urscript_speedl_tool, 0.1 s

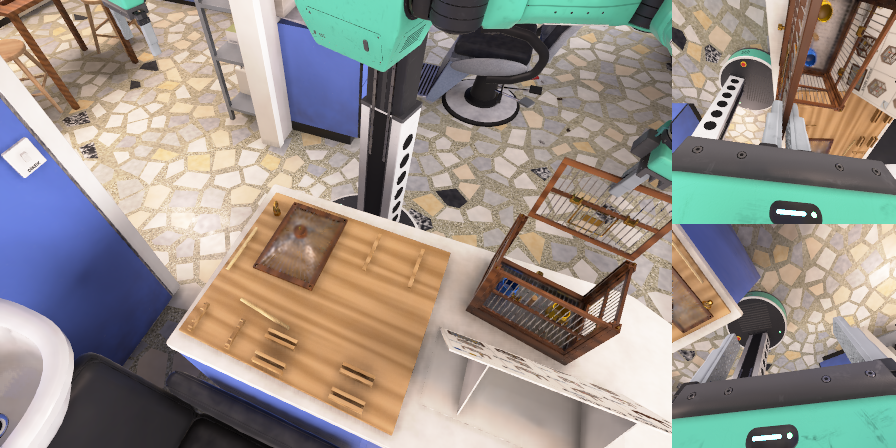R -476 461 881, 0 100 0, -76 0 65, 110. L 515 536 465, -17 98 11, -56 0 -83, 5. Base. Camera 930, -2 81 59, 100 2 0

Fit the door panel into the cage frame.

speedl(in_tool([0.000, 0.000, 0.000, 0.00, 0.00, 0.00]), a=5) # right
rq_move(0) # right
speedl(in_tool([0.006, -0.003, 0.028, 0.00, 0.00, 0.00]), a=5) # left
rq_move(255) # left
set_base([0.000, 0.000, 0.00])
